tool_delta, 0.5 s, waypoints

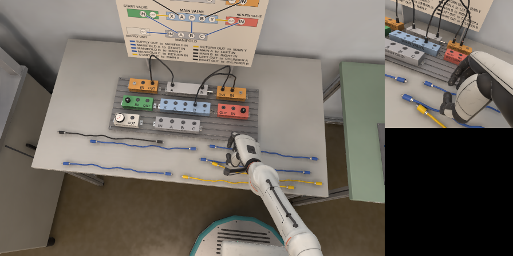R 149 1173 297, -32 94 9, 14 -5 99, 8, tips 24 46 154, 25 88 157, 9 62 105, -14 57 94, -30 55 85. Base. Camera 1230, 0 95 32, 100 0 0

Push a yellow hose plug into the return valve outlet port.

R493437509501502529499t500500500i500500500m500500501r500500500l501500500 B500500500
